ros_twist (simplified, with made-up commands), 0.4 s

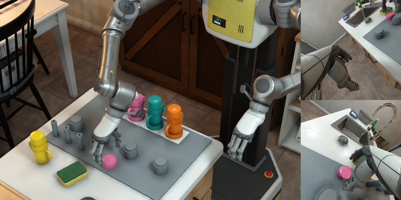R 817 -58 73, -1 0 -100, 100 -8 -1, 85, tips 10 0 134, 26 101 136, 7 101 135, -11 43 71. L 555 332 131, 0 0 -100, -100 0 0, 84, tips 10 -1 134, 25 -101 135, 7 -101 135, -11 -101 132. Base. Camera 1700 908 1366, -59 -51 -63, -63 77 -3

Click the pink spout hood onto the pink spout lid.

right_twist: {linear: {x: 0.001, y: 0.000, z: -0.028}, angular: {x: 0.00, y: 0.00, z: 0.00}}
right_gripper: {position: 0.077}
right_thumb: {thumb_x: 0.002, thumb_y: 0.015, thumb_z: 0.000}
right_index: {index_x: 0.000, index_y: -0.010, index_z: 0.000}
right_middle: {middle_x: 0.000, middle_y: -0.013, middle_z: 0.000}
right_ring: {ring_x: 0.000, ring_y: 0.000, ring_z: 0.000}
left_twist: {linear: {x: 0.000, y: 0.000, z: 0.000}, angular: {x: 0.00, y: 0.00, z: 0.00}}
left_gripper: {position: 0.084}
left_thumb: {thumb_x: 0.000, thumb_y: 0.000, thumb_z: 0.000}
left_index: {index_x: 0.000, index_y: 0.000, index_z: 0.000}
left_middle: {middle_x: 0.000, middle_y: 0.000, middle_z: 0.000}
left_ring: {ring_x: 0.000, ring_y: 0.000, ring_z: 0.000}
cmd_vel: {linear: {x: 0.000, y: 0.000}, angular: {z: 0.000}}
